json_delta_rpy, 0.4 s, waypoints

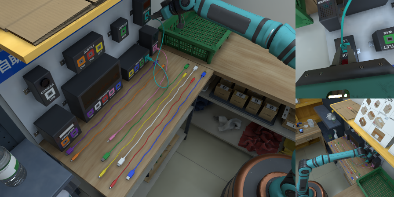R 949 -336 275, 80 -13 -59, 16 99 0, 16. Camera 551 615 906, 26 -57 -78, -91 -42 0

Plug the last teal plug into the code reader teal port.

{"arm": {"position": {"x": 11.1, "y": -1.9, "z": -2.2}, "rotation": {"roll": -0.4, "pitch": -0.1, "yaw": 0.0}, "grip": 0.00}}
